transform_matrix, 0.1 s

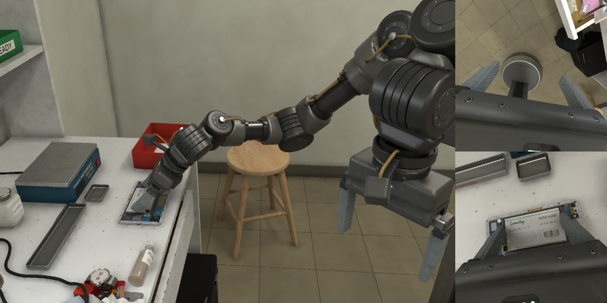R 542 -650 25, 48 -47 -74, -70 -71 0, 98. L 527 -6 275, 0 0 -100, 0 -100 0, 110. Camera 960 191 656, -56 -67 -49, -76 65 -1
right matrix: 0.527 -0.703 0.478 0.542 -0.522 -0.711 -0.471 -0.650 0.671 -0.001 -0.742 0.025; gripper: 0.098
left matrix: 1.000 0.001 -0.001 0.527 0.001 -1.000 0.000 -0.006 -0.001 0.000 -1.000 0.275; gripper: 0.110

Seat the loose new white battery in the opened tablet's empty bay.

right matrix: 0.527 -0.703 0.478 0.541 -0.520 -0.712 -0.472 -0.650 0.672 0.000 -0.741 0.022; gripper: 0.094
